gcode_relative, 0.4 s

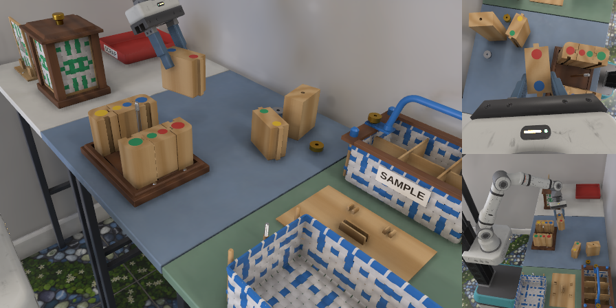R 570 177 191, 17 -47 -87, -94 -33 0, 43. Base. Camera 164 -538 517, 50 65 -57, 80 -60 2

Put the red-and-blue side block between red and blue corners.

G91 G1 X-60.3 Y-19.5 Z-0.9 A-0.1 B-0.3 C-11.8 S34.3
